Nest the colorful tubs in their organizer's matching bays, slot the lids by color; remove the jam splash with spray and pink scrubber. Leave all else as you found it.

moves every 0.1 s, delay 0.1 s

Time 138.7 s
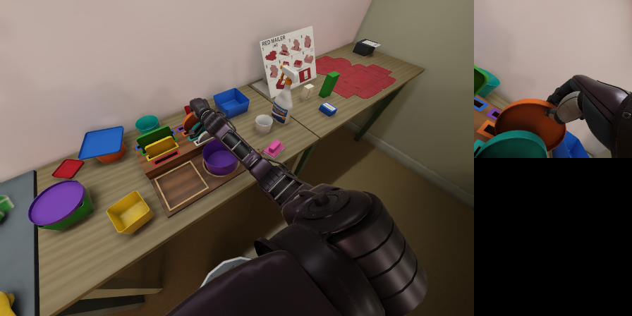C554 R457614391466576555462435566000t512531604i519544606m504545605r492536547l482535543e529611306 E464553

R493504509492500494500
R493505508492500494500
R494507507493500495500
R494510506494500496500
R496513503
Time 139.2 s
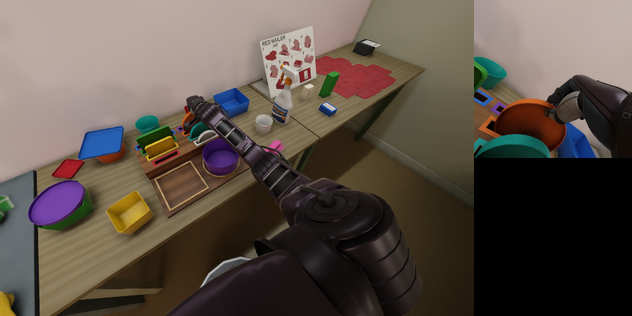C554 R454618396474586544456449574000t512531604i519544606m504545605r492536547l482535543e524603313 E464553

R497513501498500499500
R499509500
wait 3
Rt501508497i499495498m500496498
Rt500501500i500499500m500499500
Rt500498500i500502500m500502500
Rt500496500i500505500m500504500
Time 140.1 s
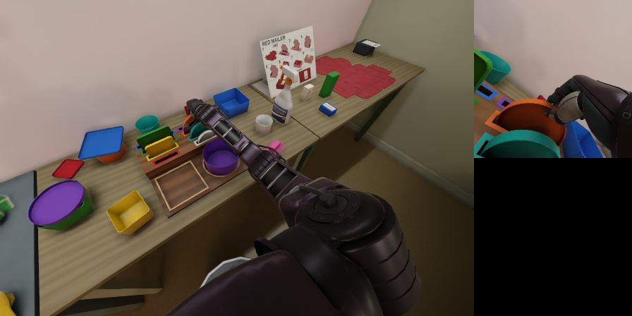C554 R453622397475587541455452575002t512530604i519544606m504545605r492536547l482535543e522602314 E464553

Rt500490500i500515500m500511500r500500501l500500501
Rt501489500i500514500m501511500r500500503l500499503
Rt501495500i500508499m501507500r500499503
R500499498i500501499r500498506l501499504
Rl500500503
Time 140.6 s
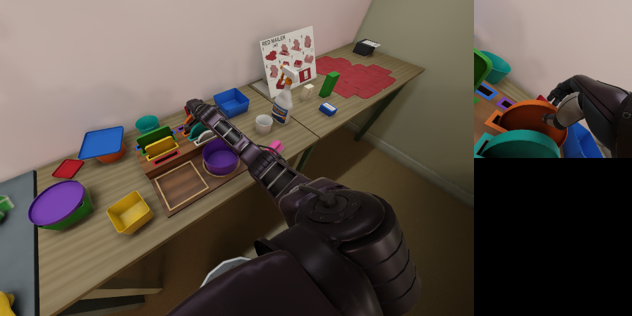C554 R453622397475587541455452575025t512520604i519558606m504557605r492536549l482534545e522602314 E464553

Rm501500500r500500503
R501497498r500500502l500500501
R503493495r500499502l501499502
R503486494
R503479495e508495506
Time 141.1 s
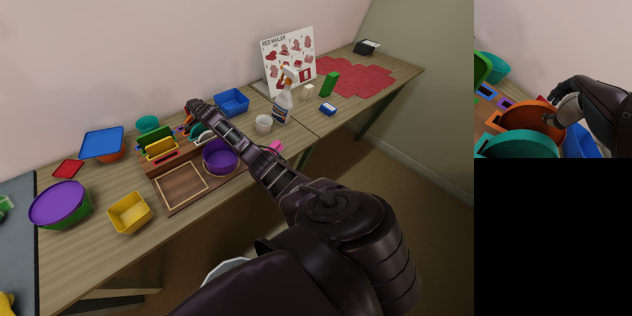C554 R453621396475587541455451575023t513521604i519557605m505557605r492534555l482533549e523603314 E464553

R501474497
R500474497
R500479498
R500488498
hold
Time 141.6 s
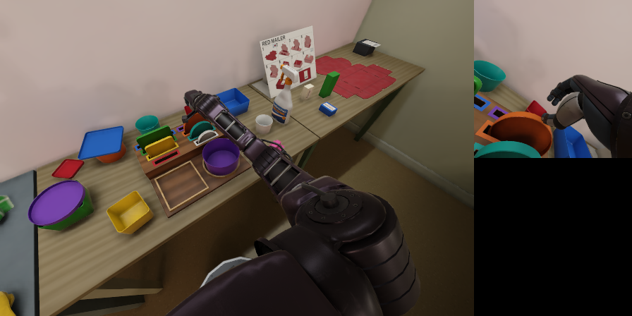C554 R454611395475587541455451575023t513521604i519557605m505557605r492533556l482533550e525600316 E464553

hold
hold
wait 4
B501502501
B503509504
B507519508
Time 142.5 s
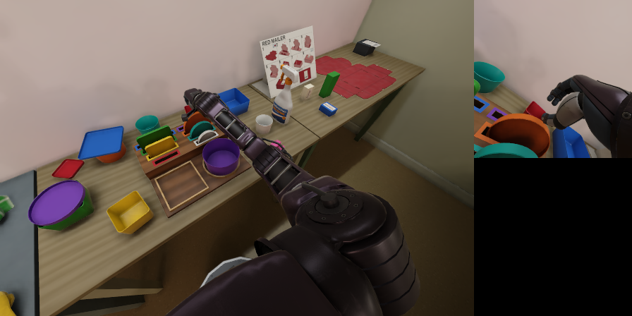C554 R454610395475587541455451575023t513521604i519557605m505557605r492533556l482533550e525600316 E464553

B510529513
B513539517
B515547520
B518553523
B520558526
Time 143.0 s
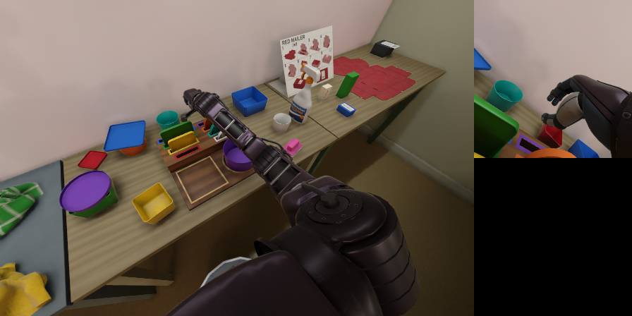C554 R453610394475587541455451575023t513521604i519557605m505557605r492533556l482533550e524600316 E464553

B520561527
B521564528
B521563528
B520561527
B519558526
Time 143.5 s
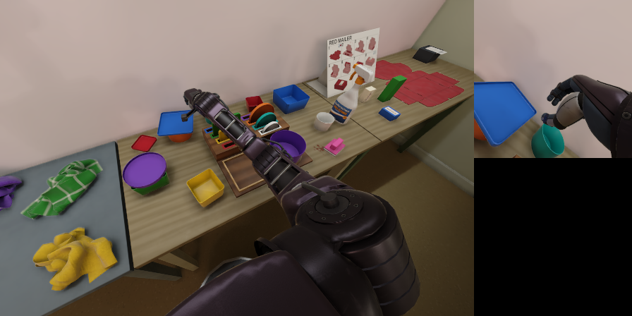C554 R454610395475587541455451575023t513521604i519557605m505557605r492533556l482533550e525600316 E464553

B518555524
B516548521
B513540518
B511531514
B508522510
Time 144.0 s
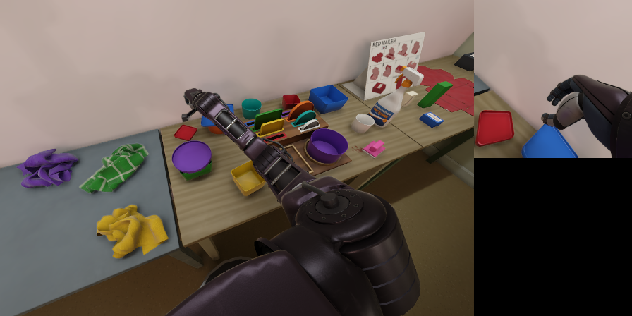C554 R455610395475587542455452575023t513521604i519557605m505557605r492533556l482533550e526600316 E464553

B504512505
hold
hold
hold
hold
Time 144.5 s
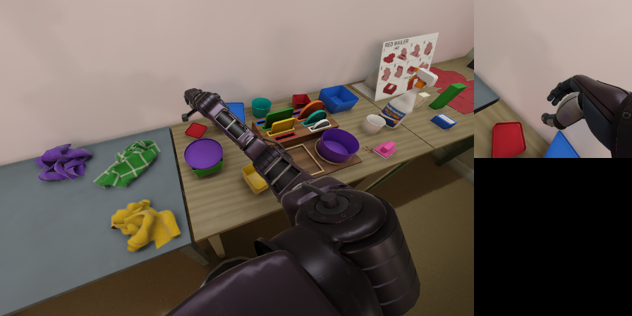C554 R454610395475587542455451575023t513521604i519557605m505557605r492533556l482533550e525600316 E464553

hold
hold
hold
hold
R502500499502498494500
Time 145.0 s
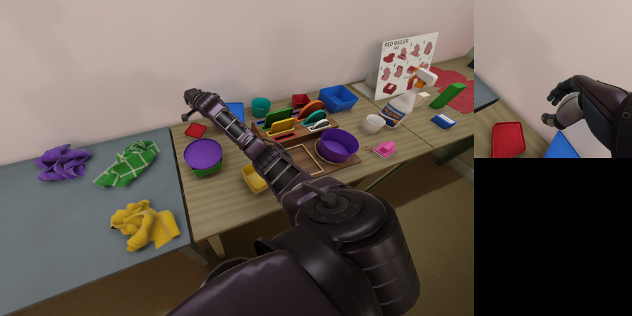C554 R454610395475587541455451575023t513521604i519557605m505557605r492533556l482533550e525600316 E464553

R504501498504497488500
R506501498506495482500
R508502498507493477500
R509503499507491474500
R511504499506490472500
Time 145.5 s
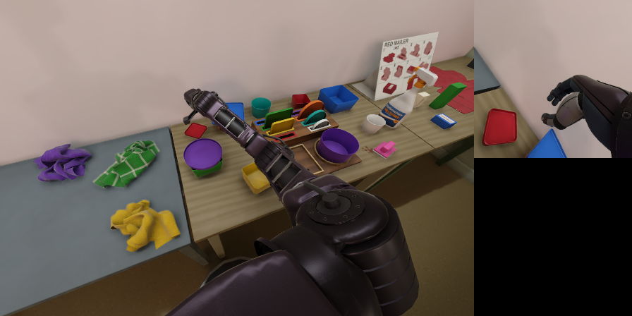C554 R457611395491588547441458568023t513521604i519557605m505557605r492533556l482533550e526597318 E464553

R511503498506489471500
R511503498506488471500
R511504498505487471500
R511504498504487472500
R511505498503486472500
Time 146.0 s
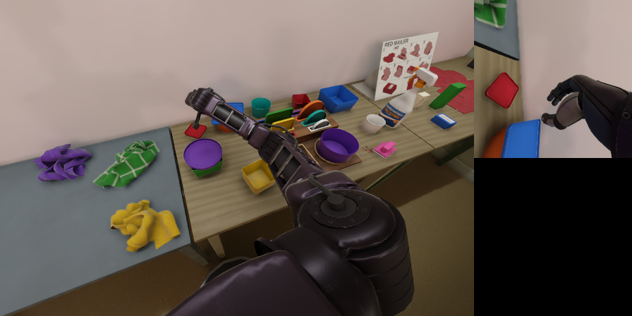C554 R463613395523579557415488551023t513521604i519557605m505557605r492533556l482533550e529591323 E464553

R512505498503485472500
R513504498503485473500
R513505498502484473500
R513504498501483473500
R513505498500483474500
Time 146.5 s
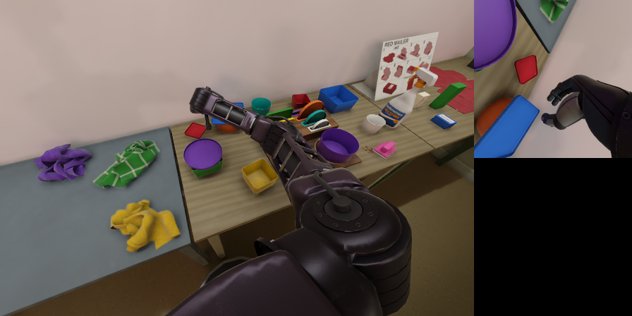C554 R470615395540560569408528528023t513521604i519557605m505557605r492533556l482533550e531585326 E464553

R514504498499482475500
R514505498499481475500
R514504498498481475500
R515504498498480475500
R515504498497479477500
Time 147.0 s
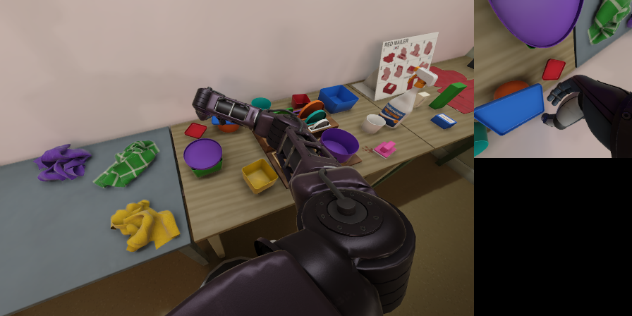C554 R477617395539543581425566501023t513521604i519557605m505557605r492533556l482533550e533581328 E464553

R515504498496478477500
R515504499496478478500
R515503499496478479500
R516503499495477480500
R516502499495477481500
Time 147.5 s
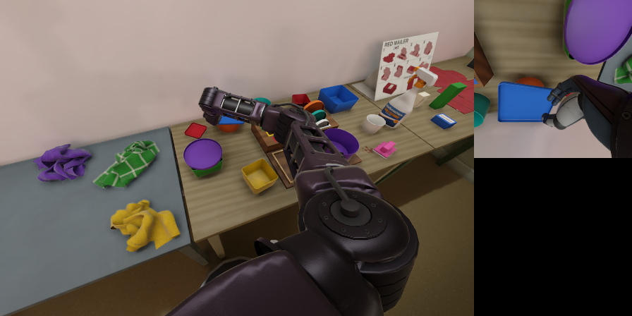C554 R484619395522537591460588474023t513521604i519557605m505557605r492533556l482533550e538577329 E464553

R515502499495479483500
R512502499495481485500
R508501499496486489500
R506501499498490493500
R503500499499495497500
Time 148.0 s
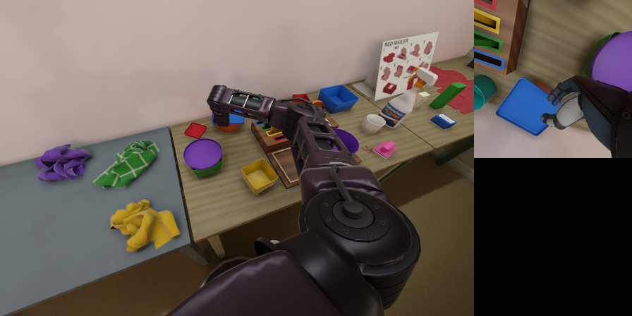C554 R490621395501541591496591459023t513521604i519557605m505557605r492533556l482533550e542574329 E464553

hold
hold
R500499498500500500500
hold
hold
R500510500t500498501i500502500m500503500
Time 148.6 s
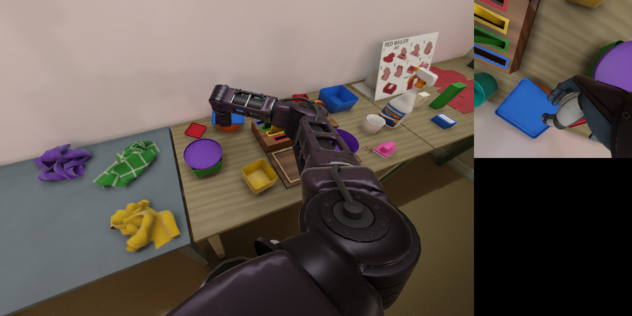C554 R491621395498542591501591458023t513521604i519557605m505557605r492533556l482533550e543573329 E464553

R500521502
R500530502500499499500
R500532503
R499528504
R500522506
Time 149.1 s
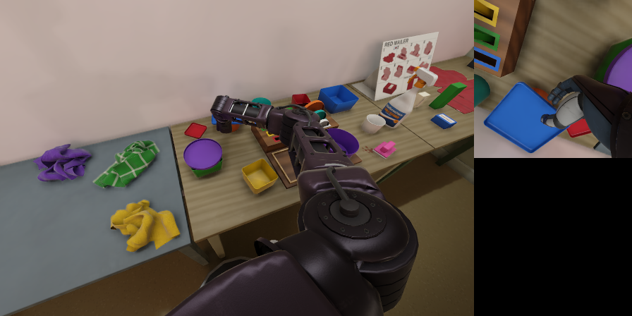C554 R491633397497542591502591458028t512519605i520559605m505560605r492533556l482533550e540578328 E464553

R500514508
R500509509
R499504506
hold
hold
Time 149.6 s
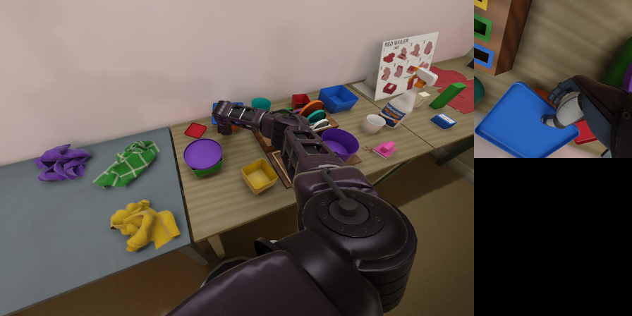C554 R490639401497542591502591458028t512519605i520559605m505560605r492533556l482533550e535581328 E464553

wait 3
Rt500507500i500496500m500495500
hold
Rt500507500i500496500m500495500
Rt500506500i500496500m500494500
Rt500506500i500496500m500495500
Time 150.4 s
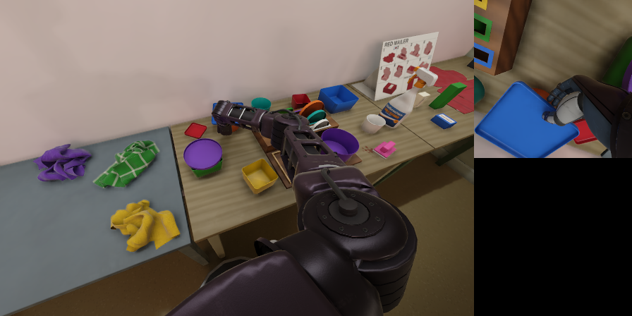C554 R490639401497542591502591458017t513525605i520556605m505555605r492533556l482533550e534581328 E464553

Rt500506500i500495500m500494500
Rt500506500i500495500m500494500
Rt500501499i500495500m500494500
Ri500495500m500494500
R500500499i500495500m500499499
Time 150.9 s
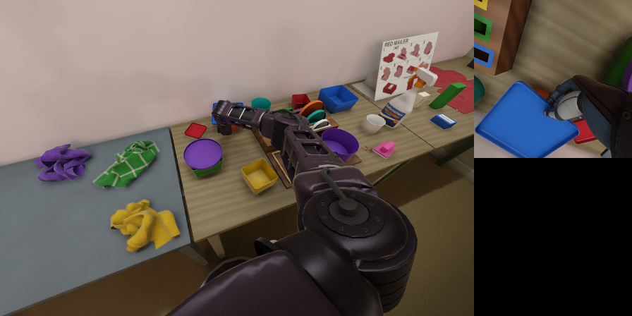C554 R490639401497542591502591458004t513531605i520549605m506547606r492533556l482533550e534581328 E464553

Ri500495500
Rt501507498i500498499m499496498
Rt501514496i499496498m499492497r500500498l500500498
Rt502520492i498493496m499489495
Rt502520492i498492496m499489494r500500497
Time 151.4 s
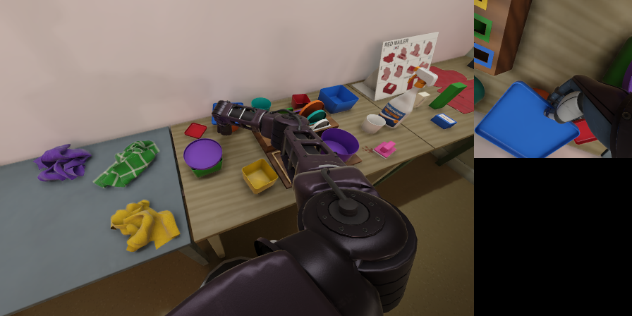C554 R490639401497542591502591458001t513531604i520545605m505545606r492533555l482533550e534581328 E464553

Ri498491496l501500498
Rt502518493r500500498
Rm500488494r500500498l501500498
Rr500500498l500500498
hold
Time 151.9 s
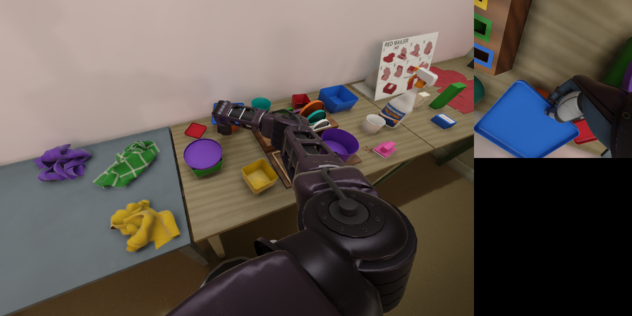C554 R490639401497542591502591458000t512533604i520545605m504545606r492533552l483533546e534581328 E464553

R500493499r500500498l500500498
R500482499501501501500
R499473499502505504500
R497470498504510508500r499501498l500501499
R496472497505516512500
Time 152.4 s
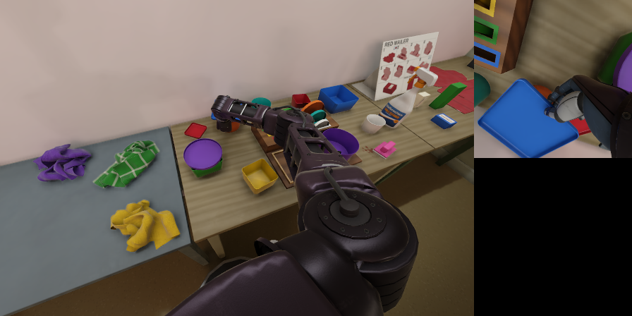C554 R490632401500541591497591459000t513532604i520545605m504544606r492533549l483533544e537579328 E464553

R495474497507520515500
R495475497507523518500e506495501
R495475497507523519500
R495474498507522521500
R495474498507522521500
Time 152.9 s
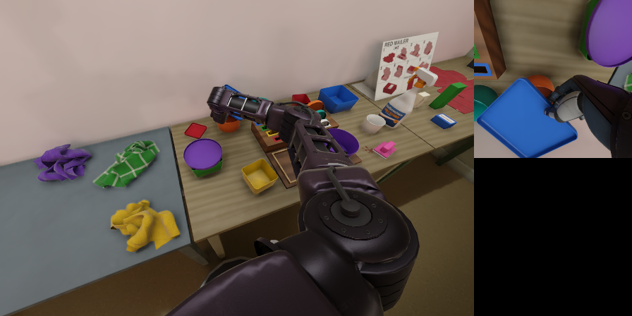C554 R489619400522534591460588476000t513532604i520545605m504544606r491534548l482534543e540576329 E464553

R495475498506521522500
R495475497505520523500
R495475497505519523500
R496474497504519524500
R496474498504518525500t500518492m500489493r500501499l500501499
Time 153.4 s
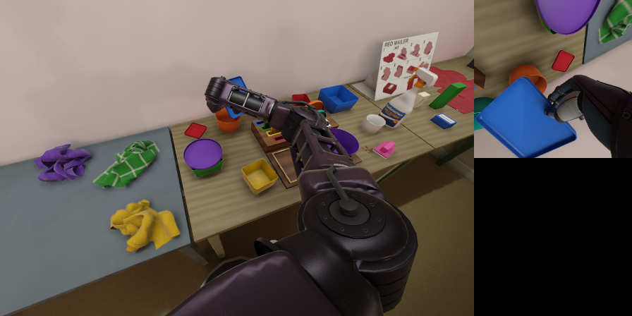C554 R487607399539539584425566504000t513532604i520545605m504544606r491534548l482534543e542576329 E464553

R496474498503517525500
R496474498503516526500
R497473498502515526500
R497473498501515527500t500517493m497490494r500501500
R497474499500515527500
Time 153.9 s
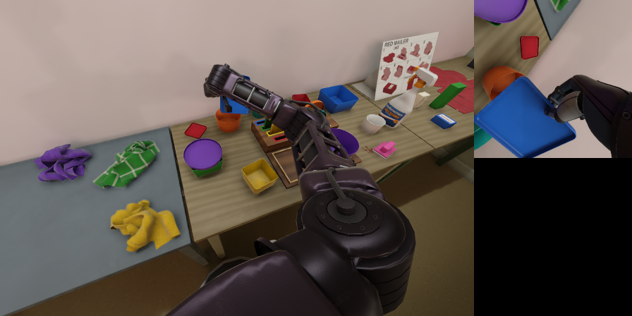C554 R485595399541554574409528530000t513532604i520545605m507544605r492535547l482535543e544577328 E464553

R497474500500514527500
R497473502499514527500m499488493r500501500
R496472503498514528500
R496473504497514528500
R495473506496513527500
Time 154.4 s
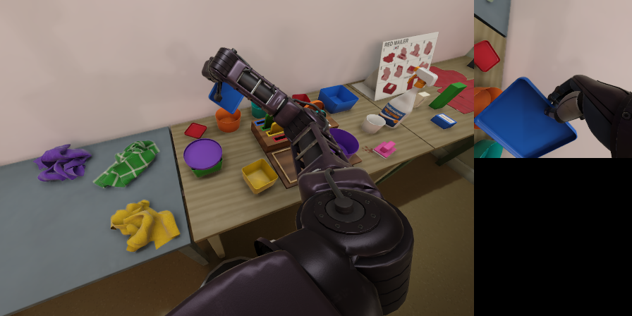C554 R483583400528572563416487552000t513532604i520545605m505544605r492536547l482535543e544578328 E464553

R496473507496513527500
R496473507496513527500
R496473507495513527500
R495473507495512527500
R496475507495511526500
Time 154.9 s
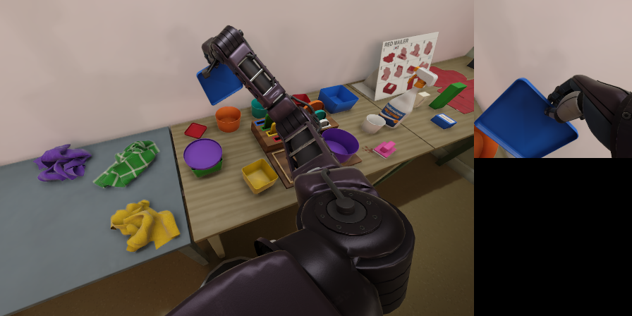C554 R481571403503585553443458571000t513532604i520545605m505544605r492536547l482535543e539578329 E464553

R496477506496509523500
R498481505497508520500
R498487502498505514500
R499494500499503506500
hold
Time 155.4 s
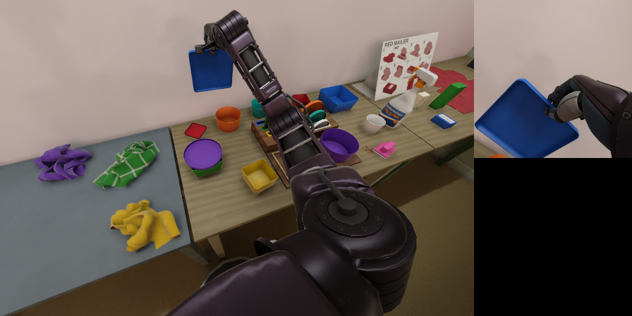C554 R479562406481586548469448580000t513532604i520545605m505544605r492536547l482535543e534577329 E464553

hold
B500499500
B496494500
B490485500
R503498498 B484474500
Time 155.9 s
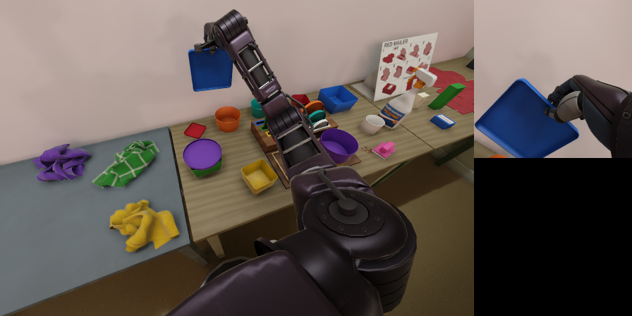C554 R479562406482586548469449580000t513532604i520545605m505544605r492536547l482535543e534577329 E464553

B478464500
B473455500
B469450500
B467446500
B467447500
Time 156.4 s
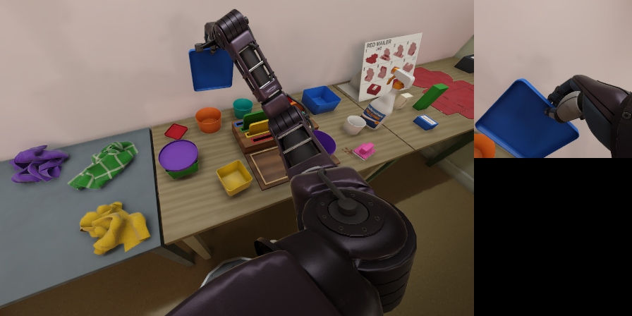C554 R479562406482586548470448580000t513532604i520545605m505544605r492536547l482535543e530577329 E464553

B468448499
B470452500
B474458500
B479466500
B484475500
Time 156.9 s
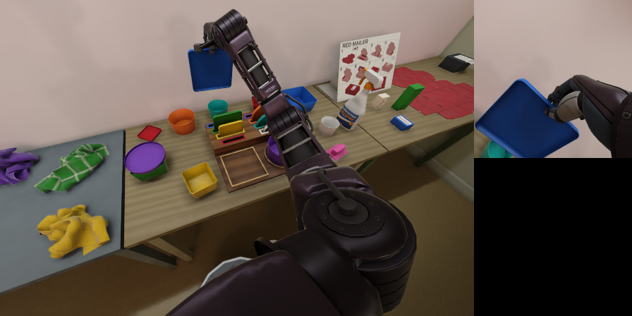C554 R478562406482586548470448580000t513532604i520545605m505544605r492536547l482535543e530577329 E464553

B491486500
hold
hold
hold
hold
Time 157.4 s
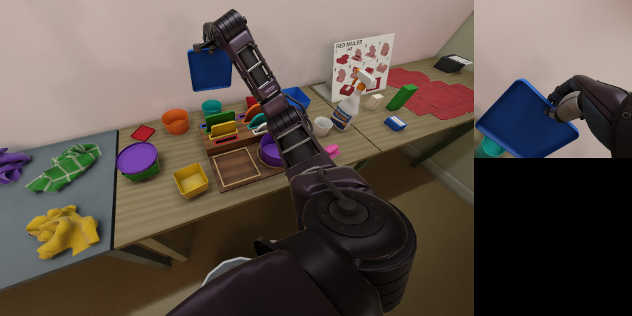C554 R478562406482586548469448580000t513532604i520545605m505544605r492536547l482535543e533577329 E464553

hold
hold
hold
hold
R500500498t500516494m499487492
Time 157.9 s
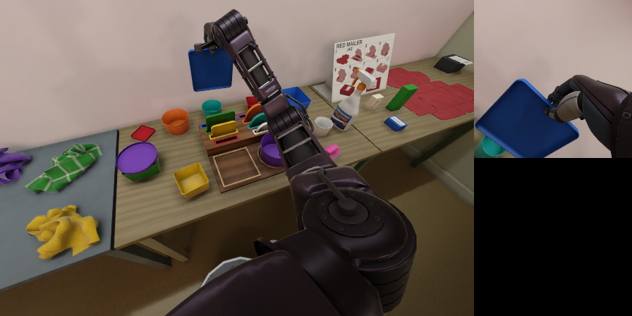C554 R479562406482586548470448580000t513532604i520545605m505544605r492536547l482535543e533577329 E464553

R501504498e501506500
R500511499e501513500
R499519499e500520500
R499526499e501525499
R500528498e502527498
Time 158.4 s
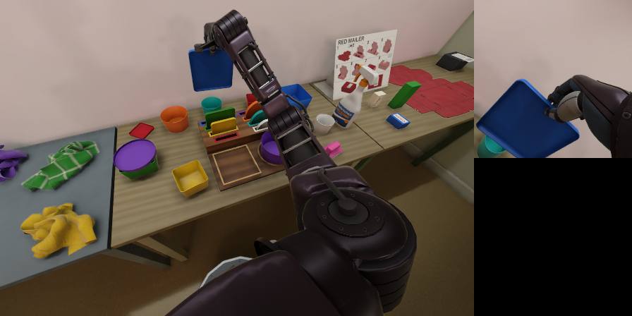C554 R479563406482586548470448580000t512532604i520545605m504543605r492536547l482535543e533576329 E464553

R500525498e502525499
R500521498e501523500
R500521498e500523500
R500520498e500522500
R499521498e500522500
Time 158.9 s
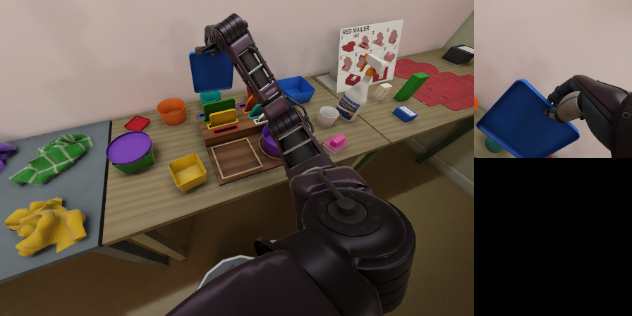C554 R479564406482586548470448580000t512532604i520545605m504543605r492536547l482535543e534577329 E464553

R499520498e500521500
R500519499e500520500
R500517499e501519501
R500513498e499517502
R500506498
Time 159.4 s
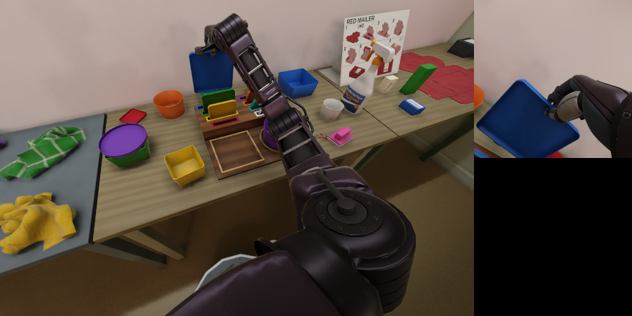C554 R479563406482586548470448580000t512532604i520545605m504543605r492536547l482535543e534577329 E464553

hold
hold
hold
hold
R501509494504499500500
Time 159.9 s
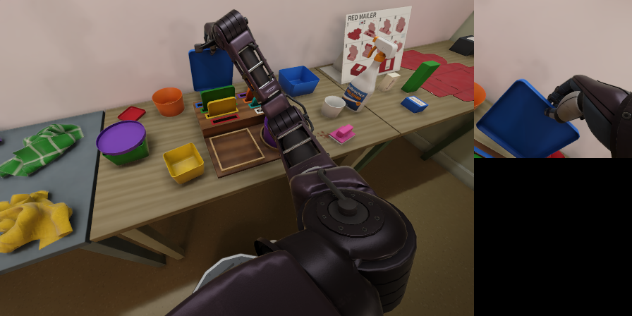C554 R479562406482586548470448580000t512532604i520545605m504543605r492536547l482535543e533577329 E464553

R502518489507498500500
R503523486510497501500
R504523485510497501500
R503520486509497501500
R502516488506498500500
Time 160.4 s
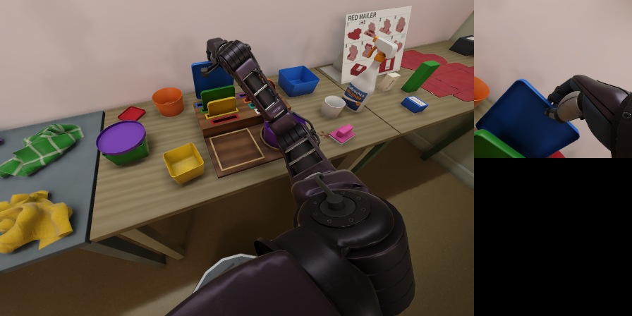C554 R480571402479579558467438572000t512532604i520545605m504543605r492536547l482535543e540586324 E464553

R502511490504499500500t499517493
R502508491
R502506492
R502505492
R502505494499500500500
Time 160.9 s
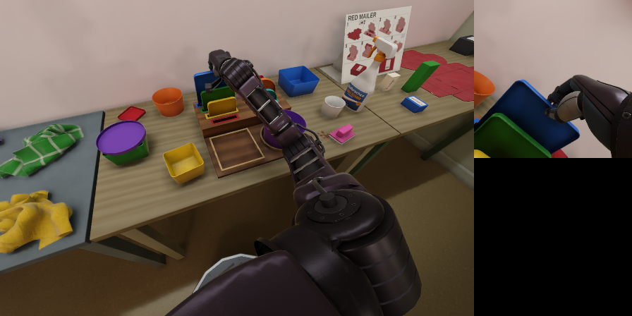C554 R481576398478576561466435568000t512532604i520545605m504543605r492536547l482535543e545592320 E464553

R501504497498500500500
R499503500498500499500
R498503502498500499500
R498501502498500499500
hold
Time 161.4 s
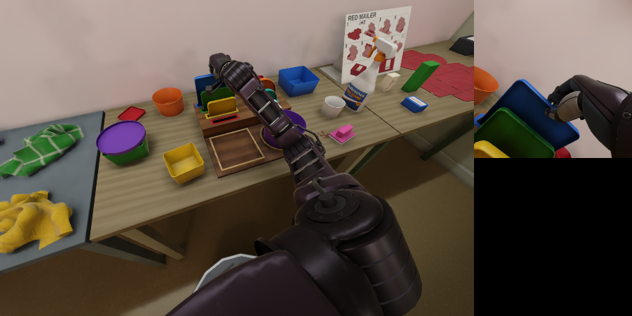C554 R481579398479578559466437570000t512532604i520545605m504543605r492536547l482535543e545593320 E464553

hold
hold
R498500503498500499500
R496500507495500498500
R495501511492500497500
R494501513490500496500
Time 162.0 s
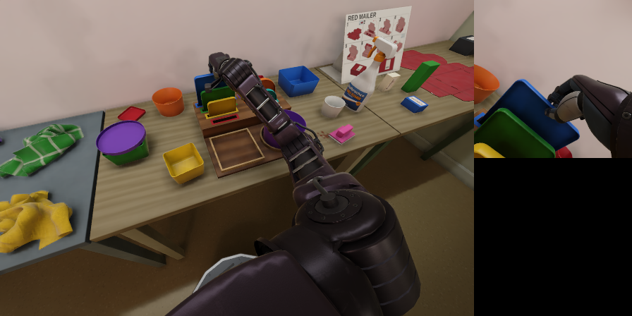C554 R481579399480580556465440572000t512532604i520545605m504543605r492536547l482535543e543591321 E464553

R495503513490500496500
R495505512491500496500
R495509510492500497500
R496512509494500498500
R497514506496500498500
